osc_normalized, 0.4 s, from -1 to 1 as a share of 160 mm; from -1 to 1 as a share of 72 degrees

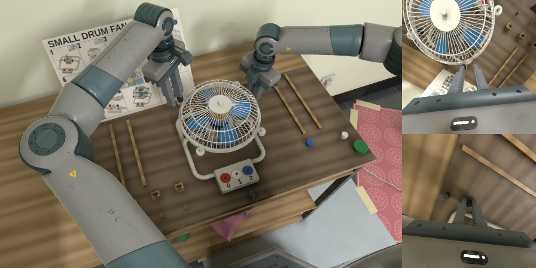R 689 -102 26, -3 8 -100, -94 -34 0, 18. L 685 164 167, -6 -6 -100, -64 77 -1, 27. Base. Camera 150 250 849, 49 -15 -86, -33 -94 -2

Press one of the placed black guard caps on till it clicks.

[0.005, -0.017, 0.390, 0.001, 0.001, 0.048, 1.00, -0.207, 0.244, 0.082, 0.016, -0.020, 0.000, 0.58, 0.000, 0.000, 0.000]
